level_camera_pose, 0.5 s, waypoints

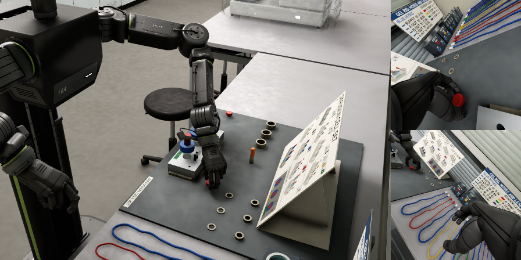R -274 576 597, 0 100 0, 99 0 -16, 42, tips 13 12 105, 20 66 105, 5 67 105, -8 33 55, -18 33 50. L 64 777 917, 0 100 1, -35 -1 94, 32, tips 13 -17 104, 20 -62 105, 5 -61 105, -8 -34 55, -18 -33 50. Base. Camera 1602, 1 54 84, 100 -3 0
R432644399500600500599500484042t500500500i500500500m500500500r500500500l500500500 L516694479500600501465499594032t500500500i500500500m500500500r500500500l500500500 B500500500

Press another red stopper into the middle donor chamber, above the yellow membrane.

Rt500501500r500500499 L516694479500600500465500594027t500497500i500503500m500503500r499500500l500500501
